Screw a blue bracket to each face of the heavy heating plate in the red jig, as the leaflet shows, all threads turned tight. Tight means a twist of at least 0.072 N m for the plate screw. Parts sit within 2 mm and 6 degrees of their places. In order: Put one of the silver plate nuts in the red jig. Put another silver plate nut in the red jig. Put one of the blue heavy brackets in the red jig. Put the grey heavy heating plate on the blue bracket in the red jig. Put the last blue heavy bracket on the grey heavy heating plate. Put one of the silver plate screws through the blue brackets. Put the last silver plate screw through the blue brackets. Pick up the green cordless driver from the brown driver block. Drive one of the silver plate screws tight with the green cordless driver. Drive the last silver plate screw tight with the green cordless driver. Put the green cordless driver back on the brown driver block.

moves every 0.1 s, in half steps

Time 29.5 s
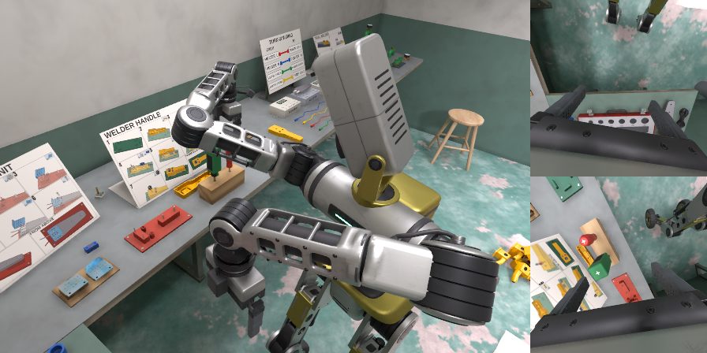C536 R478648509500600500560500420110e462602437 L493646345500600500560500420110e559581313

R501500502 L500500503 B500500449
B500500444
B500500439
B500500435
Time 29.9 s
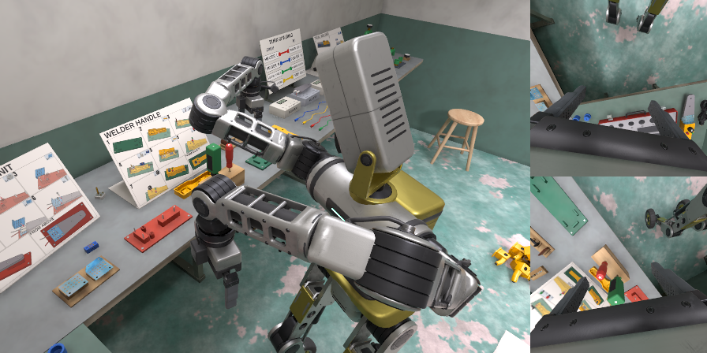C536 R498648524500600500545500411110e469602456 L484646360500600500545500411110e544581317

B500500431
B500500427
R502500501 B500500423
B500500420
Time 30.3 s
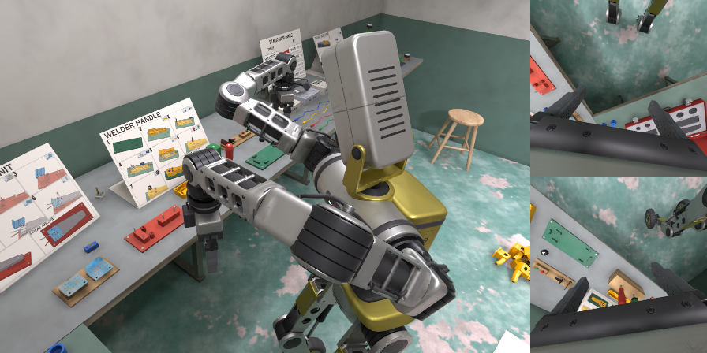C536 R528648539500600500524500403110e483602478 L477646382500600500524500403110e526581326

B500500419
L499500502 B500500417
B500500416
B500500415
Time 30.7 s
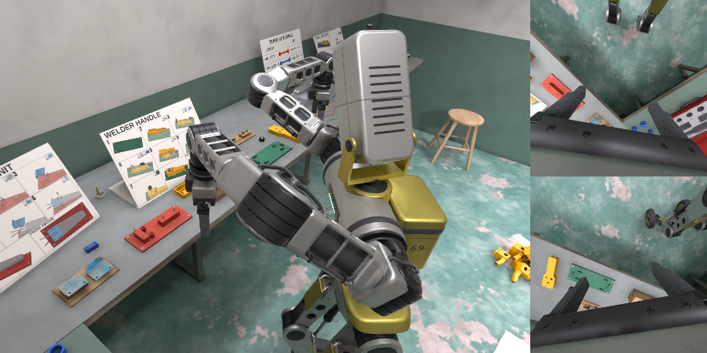C536 R563648546500600500499500400110e505602499 L475646408500600500499500400110e508581341

B500500416
B500500416
B500500417
B500500419
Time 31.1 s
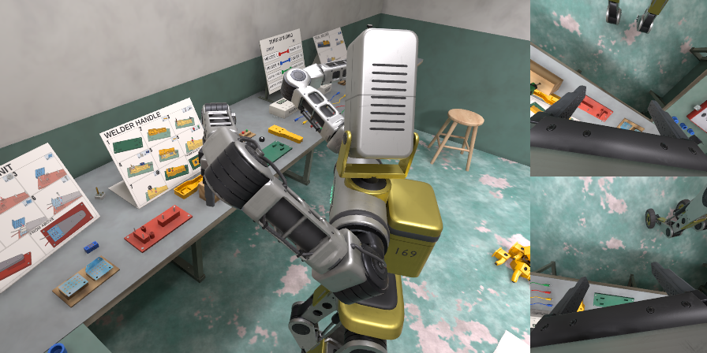C536 R600648545500600500474500403110e531602513 L479646433500600500474500403110e494581360

B500500421
B500500424
B500500427
B500500431
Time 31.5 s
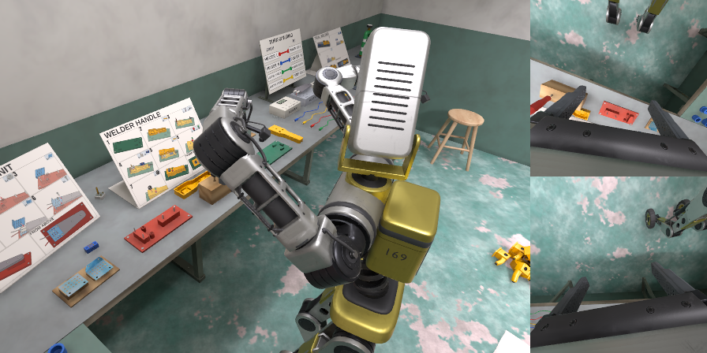C536 R631648536500600500453500412110e558602521 L488646454500600500453500412110e487581380

L500500498 B500500436
B500500440
B500500445
R498500501 B500500451
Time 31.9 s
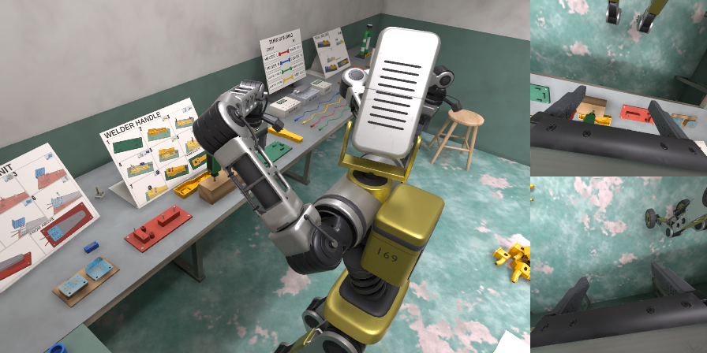C536 R653648524500600500438500422110e580602522 L498646468500600500438500421110e484581397

B500500457
B500500462
B500500468
B500500475
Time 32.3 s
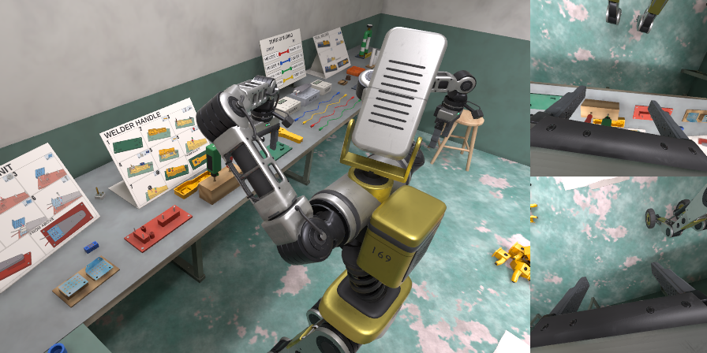C536 R666648515500600500430500429110e593602520 L506646476500600500430500429110e484581407

R498500501 L497500499 B500500483
B500500489
hold
hold
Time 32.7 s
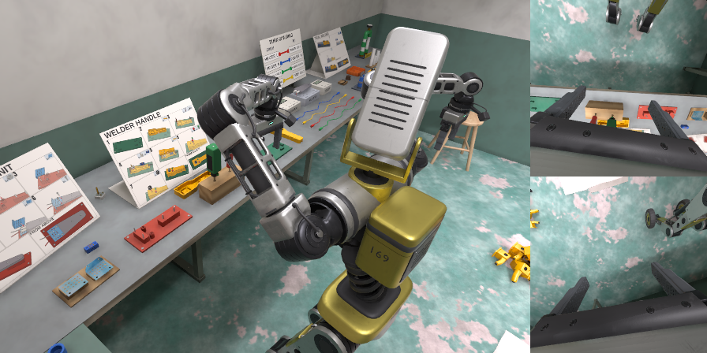C536 R669648512500600500428500431110e598602520 L508646478500600500428500431110e484581411

hold
E507500
E527501
E558502
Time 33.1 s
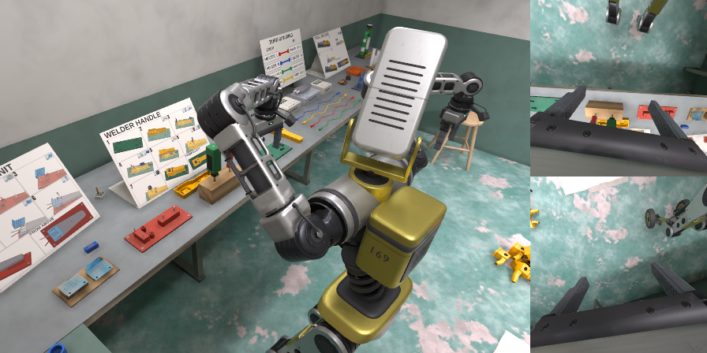C536 R669648512500600500428500431110e597602520 L508646478500600500428500431110e484581411

E591504
E620505
E640505
E648506
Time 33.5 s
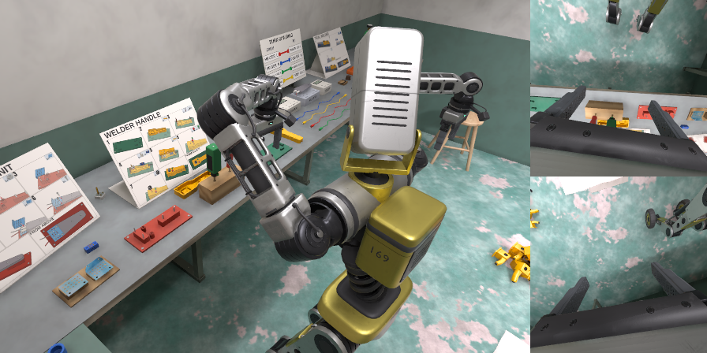C536 R669648512500600500428500431110e597602520 L508646478500600500428500431110e484581411

E645505
E630505
E604504
E570503
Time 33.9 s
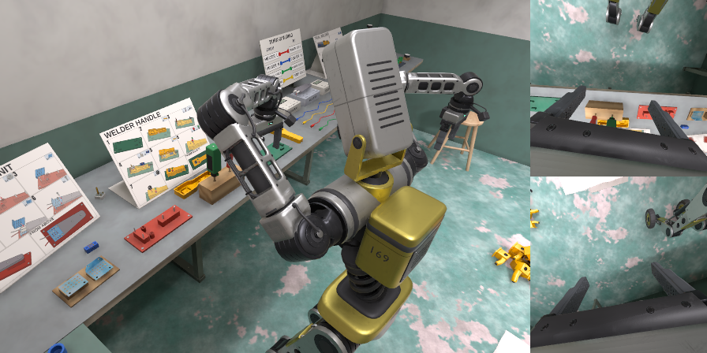C536 R669648512500600500428500431110e597602520 L508646478500600500428500431110e484581411

hold
hold
hold
hold
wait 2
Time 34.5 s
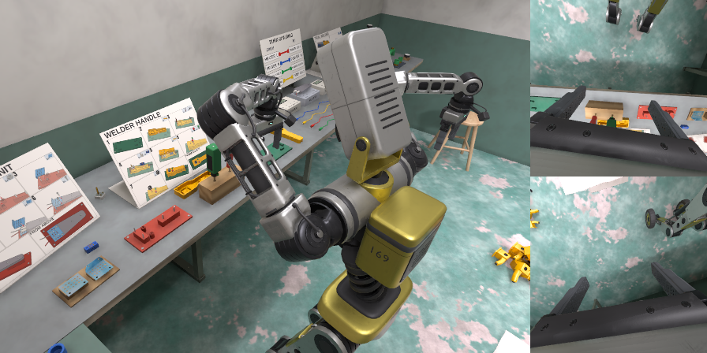C536 R669648512500600500428500431110e597602520 L508646478500600500428500431110e484581411

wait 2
R502498501
R506494502498502496500
R510488503496502492500
R513482506495502491500
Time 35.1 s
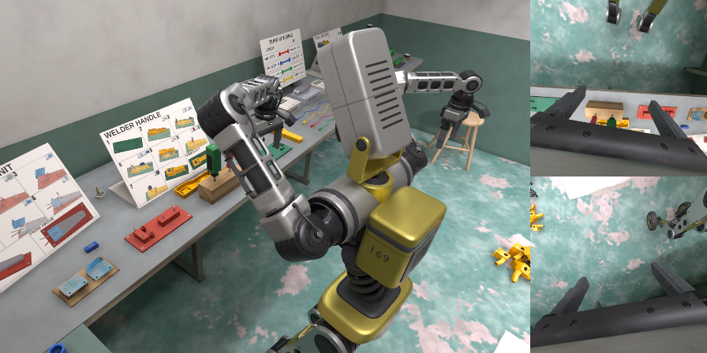C536 R670646513504600498427502431110e597603520 L508646478500600500428500431110e484581411

R515478507494504488500
R518474509494506485500
R520468511492506481500e495520506
R521462512492506478500e497524507
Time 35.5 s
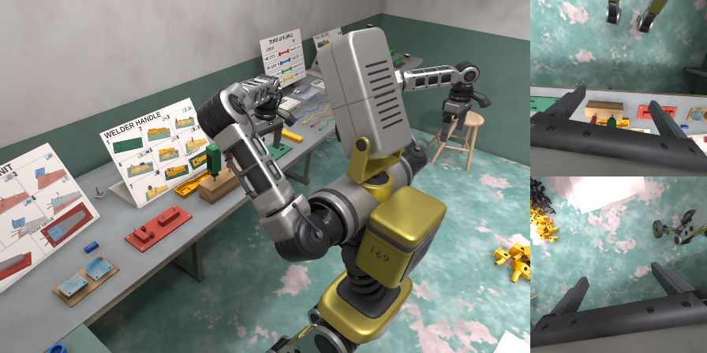C536 R674640515516598493425507434110e596606521 L508646478500600500428500431110e484581411

R523456516492508475500e497526507
R522450520488508473500
R518446525487508469500
R515440530489508466500
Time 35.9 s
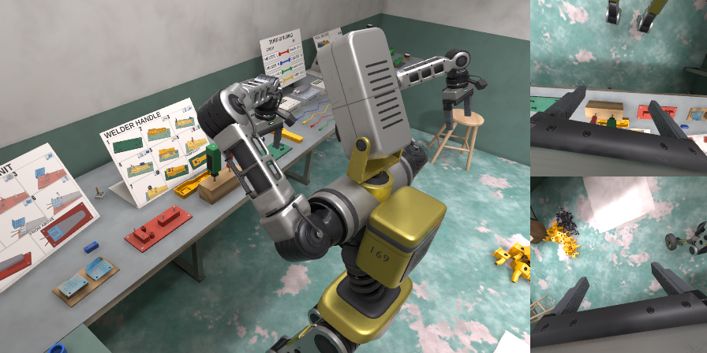C536 R679629520536592483424518438110e596611522 L508646478500600500428500431110e484581411

R511434534490510461500e497536507
R504432539488510457500e498544509
R498430547487508456500e493542505
R487428554488508452500e496540505
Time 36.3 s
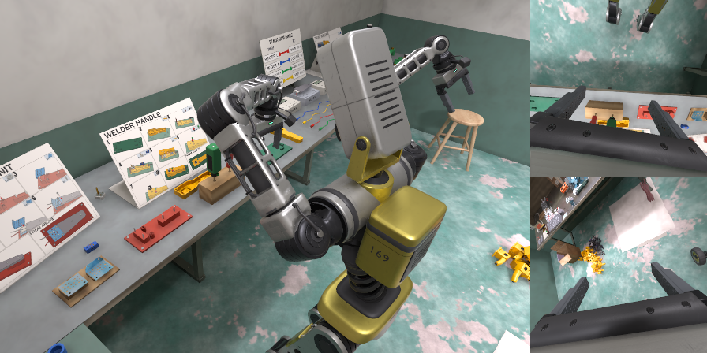C536 R679613529561574472429537440110e595619524 L508646478500600500428500431110e484580411

R478430559490506448500e501542506
R467434566490504446500e497546503
R455440575488502442500e500550503
R444448583488500439500e503554500
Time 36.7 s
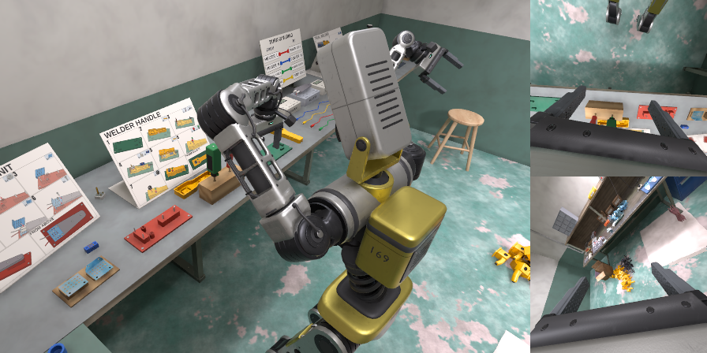C536 R670599544585539465447559438110e594629524 L508646478500600500428500431110e484581411

R431462589489498437500e504554498
R420476593490494433500e504554498
R404488597491486434500e498554493
R392492590493480445500e493538492
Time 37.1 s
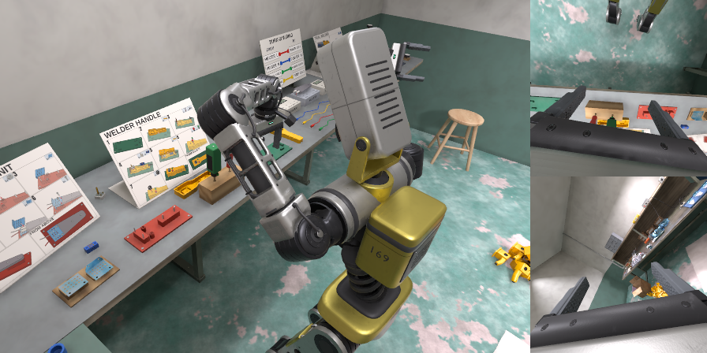C536 R651595565595492470484571432110e595641523 L508646478500600500428500431110e484581411

R383494573493476458500e488528493
R380496560495474465500e482520493
R377502555495474468500e479516491
R373512549492474468500e479518491
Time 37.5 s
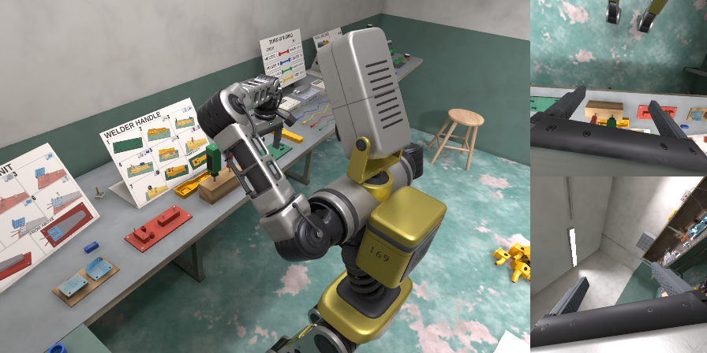C536 R625595578593466489517568429110e591645522 L508646478500600500428500431110e484581411

R371524543492474468500e480520489
R372534535492474468500e480522489
R381536527494476467500e483520492
R419516515504482470500e501510498
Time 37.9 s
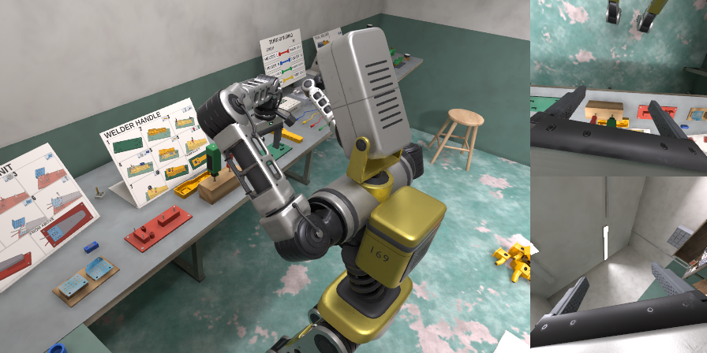C536 R598602585582443507546557432110e587650520 L507646478500600500428500431110e484581411

R474480500520486478500e531492509
R518454491531488481500e555482518
R533450488532488482500e566476520
R532458489529488480500e567478515
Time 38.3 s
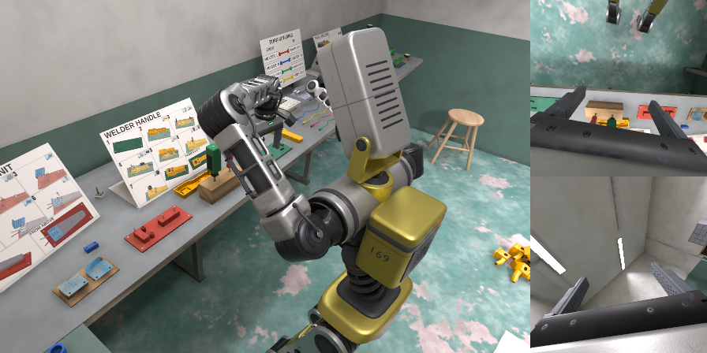C536 R601593583572431501560562449110e597647522 L508646478500600500428500431110e484581411

R532468492526488480500e569474509
R535478495522488479500e569476507
R540488499516490477500e573478502
R539492493515492468500e581476498
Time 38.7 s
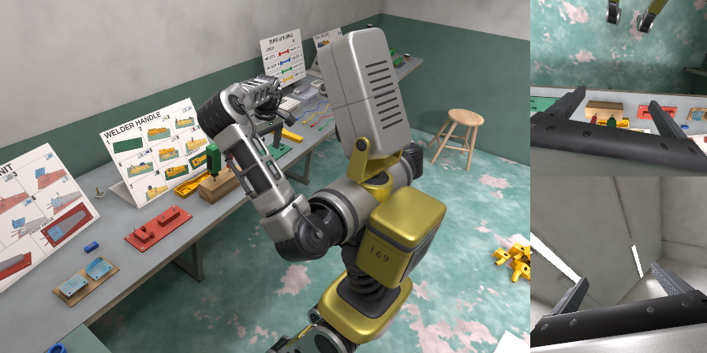C536 R609589582559420496574557464110e612642524 L508646478500600500428500431110e484581411

R513482467524498448500
R472478439532504428500
R441490427533506421500
R428512427533506421500
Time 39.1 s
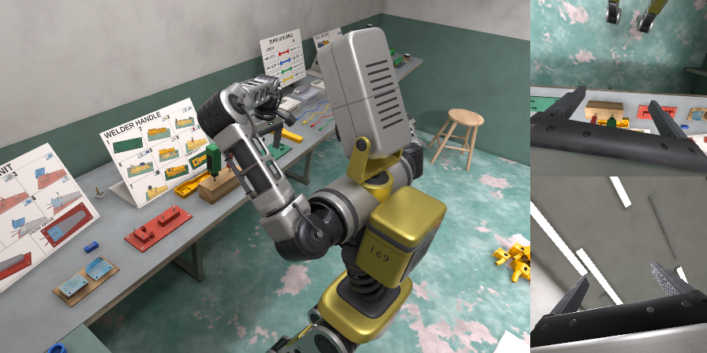C536 R602587570512404475594519471110e629639521 L508646478500600500428500431110e484581411

R428536427533506421500
R432560428531504420500
R443582431530504421500
R456600434527502422500
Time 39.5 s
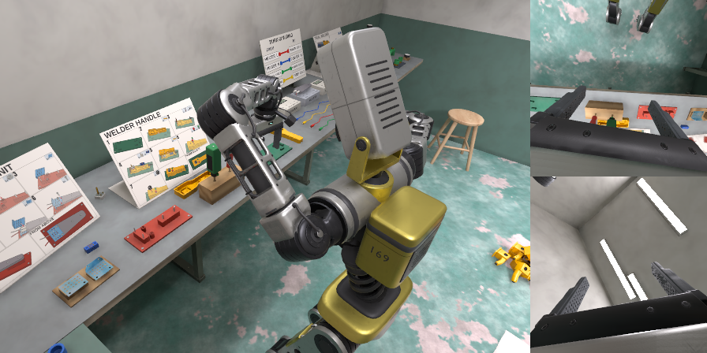C536 R589601555458420456590471468110e643636516 L508646478500600500428500431110e484581411

R466612437527502424500
R470610445539510436500
R463588460557524461500
R456558478573534489500
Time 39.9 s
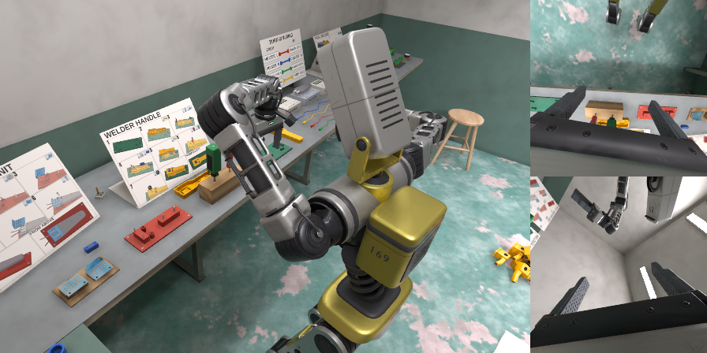C536 R582621544428459445569454444110e652633510 L508646478500600500428500431110e484581411

R455538492580534505500
R457530499584528511500
R463528504584524514500
R467528509584522514500
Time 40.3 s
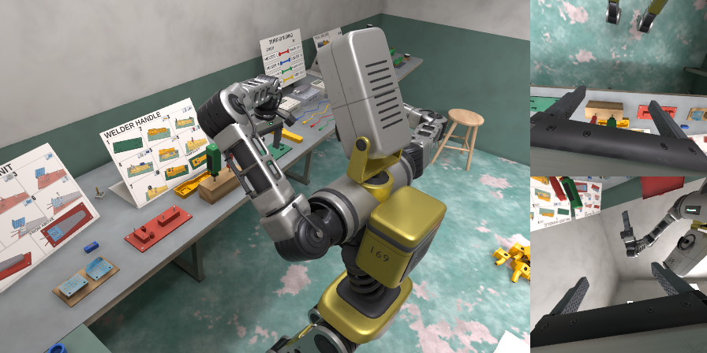C536 R573628545418487444556505417110e651632511 L507646478500600500428500431110e484581411

R472528513584518514500
R475526518585514512500
R477526522587512510500
R483530525586506505500
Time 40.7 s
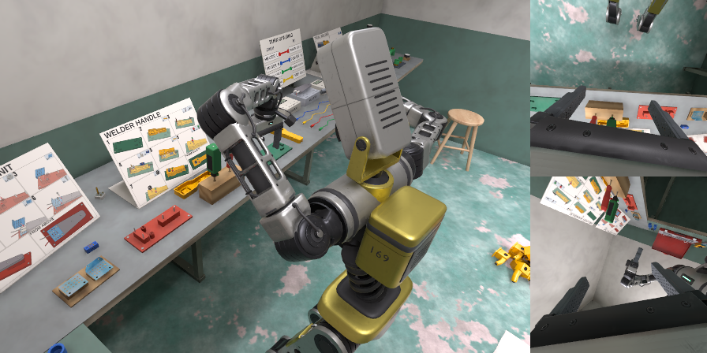C536 R568634549413513453545560434110e650631511 L508646478500600500428500431110e484581411

R496540525574498490500
R510550523554492477500
R521554522538492466500e487490510 Le502500501
R530550524531494461500e488486508
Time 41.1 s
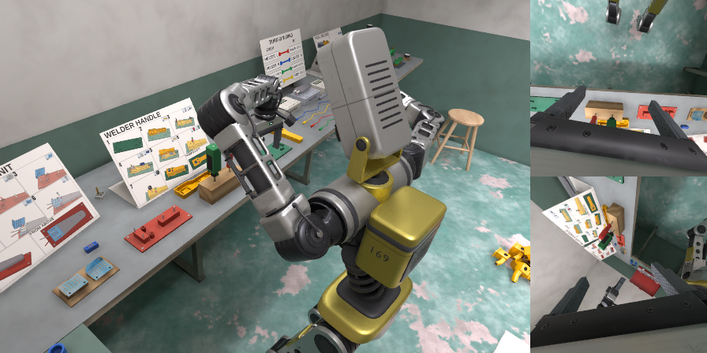C536 R571645554421546459560570463110e648630513 L508646478500600500428500431110e484581411

R536544526527496460500e488490508
R539540528523496462500e488492508
R542532531522498463500e487490507
R543524532522500463500e487488507
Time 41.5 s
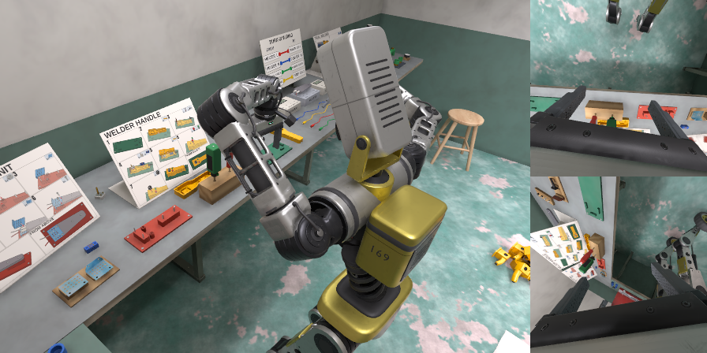C536 R579652560439573468579556476110e645628515 L508646478500600500428500431110e484580411

R545518534519502464500e488488506
R546512532518502465500e488486506
R546508532516502467500e489486504
R547502530515504468500
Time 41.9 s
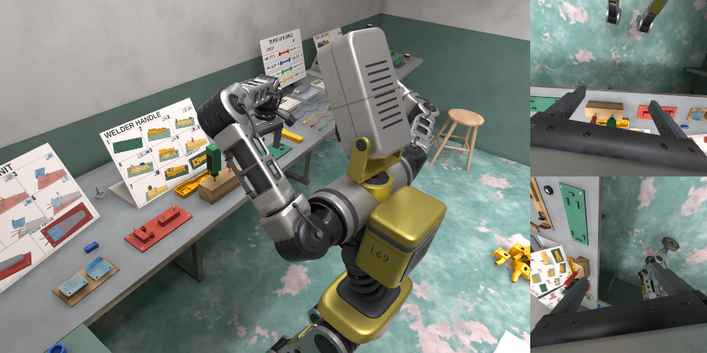C536 R589655567459589480591537481110e643625516 L508646478500600500428500431110e484580411

R546498529514506470500
R546496526513506472500
R542492524512506476500
R539490521510506478500
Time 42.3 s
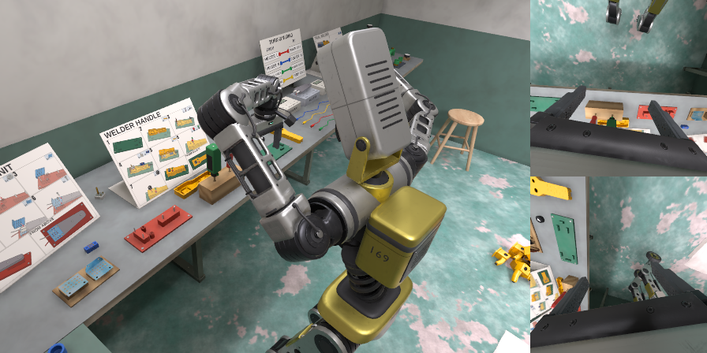C536 R599653573477597490596521479110e641623517 L508646478500600500428500431110e484580411

R537488517509506479500
R534488515508506481500
R533488513507506482500
R527488511505506484500
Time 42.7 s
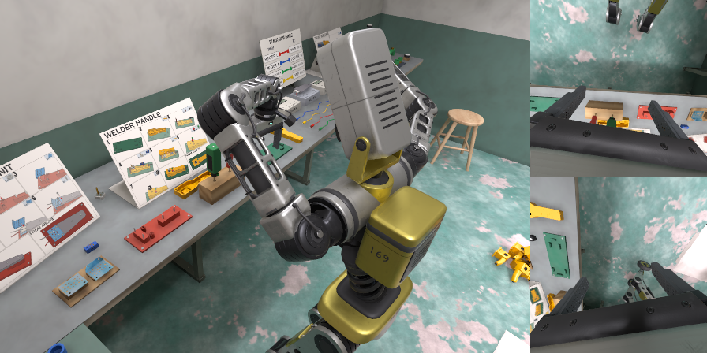C536 R607651576491599496597508475110e640621517 L508646478500600500428500431110e484581411

R522488510506504487500
R519490508506504489500
R518492507505504491500
R515492504502504494500
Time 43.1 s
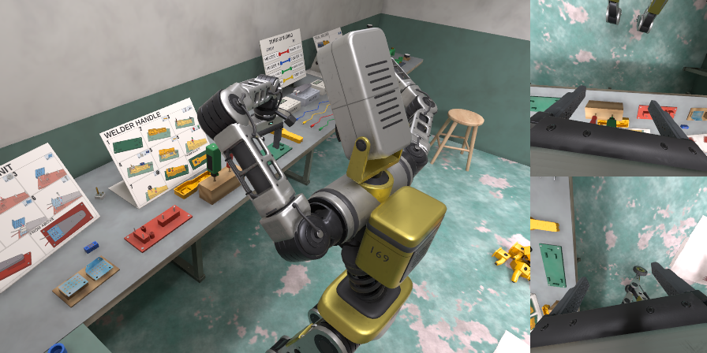C536 R611648578498600500596502473110e640620517 L508646478500600500428500431110e484581411

R510494503501502496500
hold
hold
hold
B502500499
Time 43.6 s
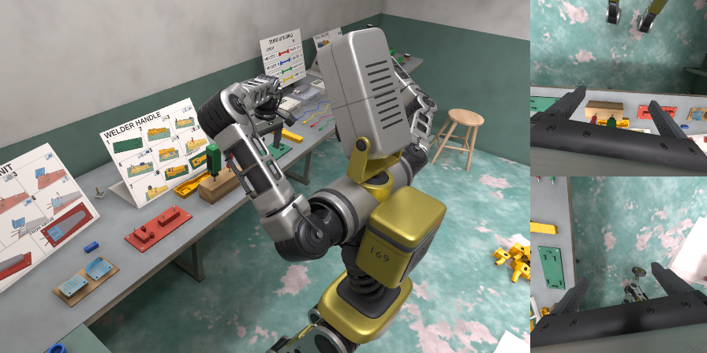C536 R612648578500600500596500472110e639620517 L508646478500600500428500431110e484581411

B509500500
B520500500
B532500500
B543500500
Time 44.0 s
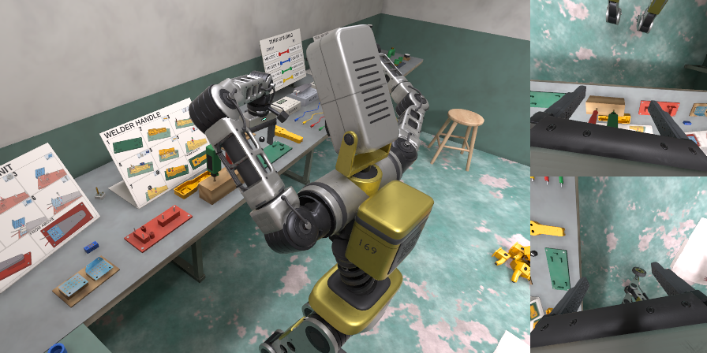C536 R605648585499600500596501472110e634620523 L501646485500600500428500431110e479580416

B551500501
B558500501
B562500501
B565500501
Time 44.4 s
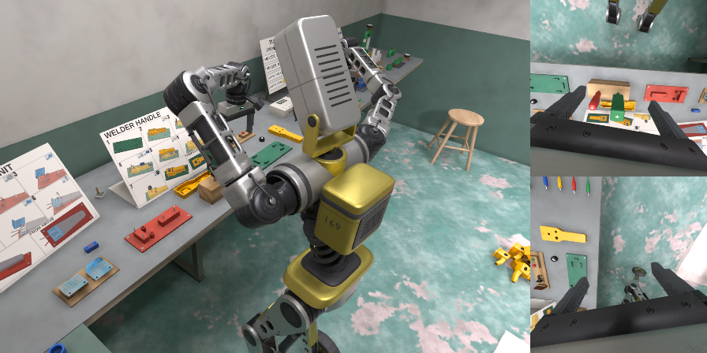C536 R586648604499600500596500472110e617620541 L483646504500600500428500430110e462580434

B566500501
B565500501
B561500501
B555500501
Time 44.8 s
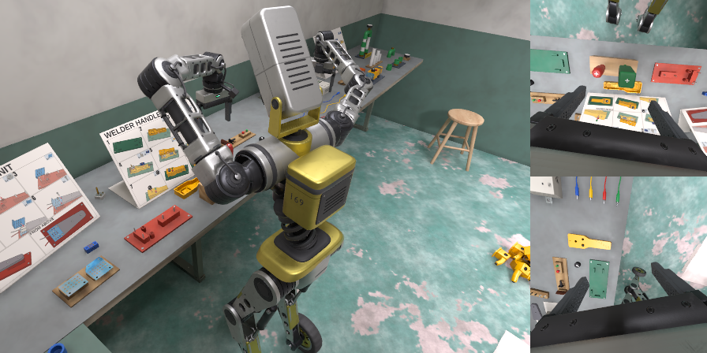C536 R566648624500600500596500473110e597620561 L463646524500600500428500430110e442581454

B548500500
B539500500
B529500500
R501498498 B519500501
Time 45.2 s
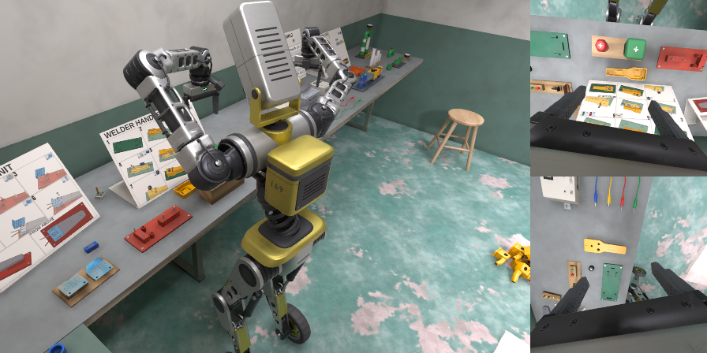C536 R555648635500600500596500473110e585620574 L452646535500600500428500430110e430581466

hold
B501500506
B499500517
B500500530
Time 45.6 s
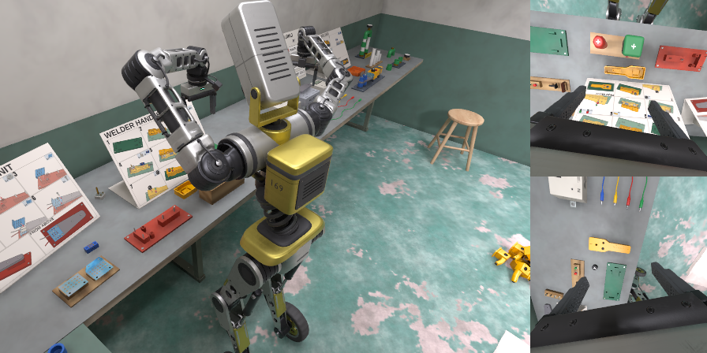C536 R549648637499600500597501476110e581620577 L449646533500600500431500428110e428581466

R494500500 B500500542
R494500500 B500500552
L500500497 B501500561
B501500568
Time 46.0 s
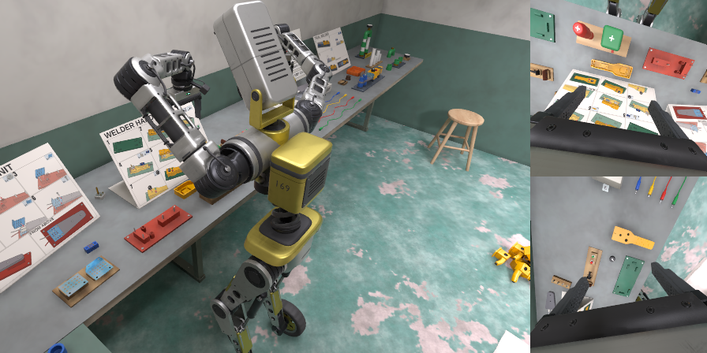C536 R519648639499600500600501492110e562620584 L438646520500600500444500417110e428581452

L497500500 B500500573
B500500575
B500500576
R498500501 B500500576
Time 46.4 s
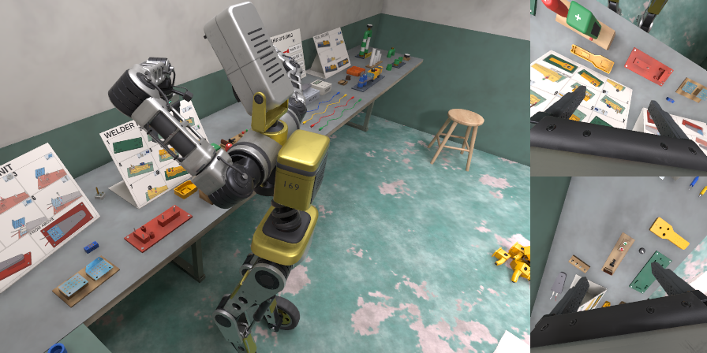C536 R478648635500600500599500515110e533620591 L427646500500600500464500407110e433581431

B500500573
B500500567
R502500499 B500500559
B500500551
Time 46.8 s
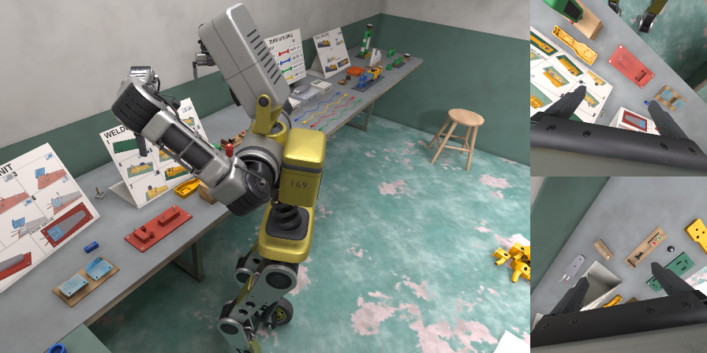C536 R445648623500600500594500534110e506620591 L421646481500600500483500401110e441581414

R502500501 B500500541
B500500529
R502500502 B500500516
R505500503 L501500504
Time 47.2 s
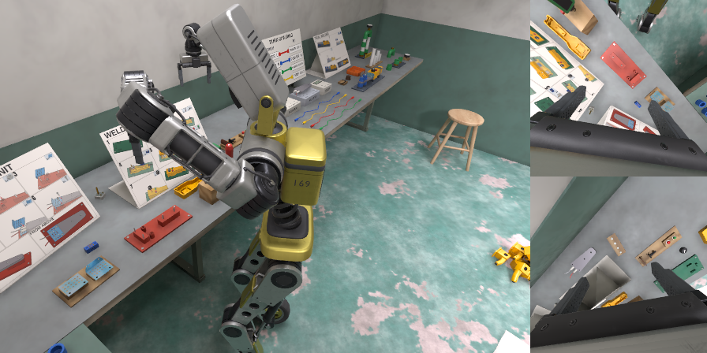C536 R433648617500600500591500541110e494620589 L420646473500600500490500400110e445581407

hold
hold
hold
hold
E496505
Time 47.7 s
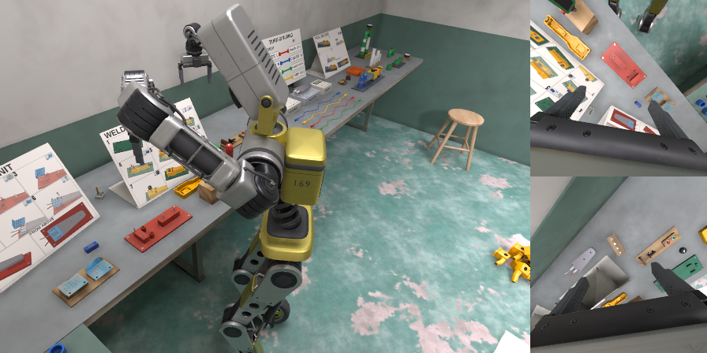C536 R434648617500600500591500541110e495620589 L420646474500600500490500400110e445581407

E484524
E468547
E460561
E466552
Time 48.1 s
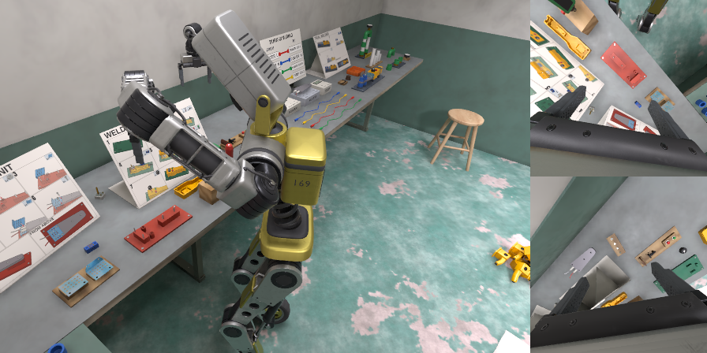C536 R434648617500600500591500541110e495620589 L420646474500600500490500400110e445581407

hold
hold
hold
hold
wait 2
